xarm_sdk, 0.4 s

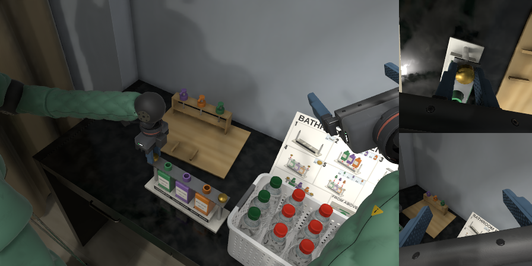R 582 -510 630, 71 67 -21, 68 -59 43, 110. L 535 -64 140, -1 0 -100, 98 19 -1, 27. Base. Camera 129 -574 896, 55 44 -71, 66 -75 5
right.set_servo_cartesian([582.1, -510.0, 629.7, 116.1, -61.2, 110.0])
right.set_gripper_position(850)
left.set_servo_cartesian([535.2, -63.8, 140.3, -179.6, 0.0, 100.9])
left.set_gripper_position(210)
base.move(0.0, 0.0, 0.0)

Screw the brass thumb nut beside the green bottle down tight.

right.set_servo_cartesian([582.1, -510.5, 629.6, 116.1, -61.2, 110.1])
left.set_servo_cartesian([535.3, -65.3, 140.7, -180.1, 0.0, 48.2])
left.set_gripper_position(137)
base.move(0.0, -0.1, 0.0)
